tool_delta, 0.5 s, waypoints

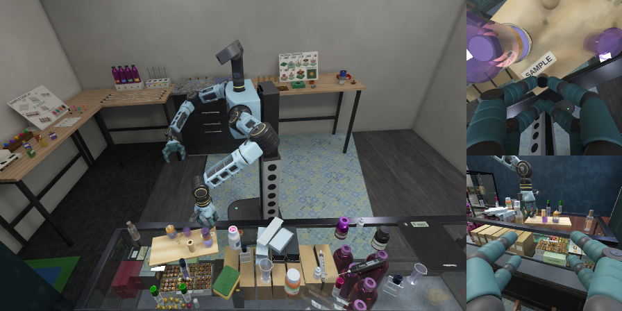R -385 743 1037, 27 10 -96, -96 -2 -27, 67, tips 19 -42 131, 19 41 131, -19 41 131, -19 -41 131. L -181 834 650, 0 100 0, -87 0 49, 9, tips 18 10 130, 19 -15 130, -19 -4 131, -19 5 130. Base. Camera 1786, -5 59 81, 100 8 0

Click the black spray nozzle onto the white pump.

R500500500500500500499t500500500i500500500m500500500r500500500 L552575419501499500491t500475485i500538474m500536469r500465471 B500500500
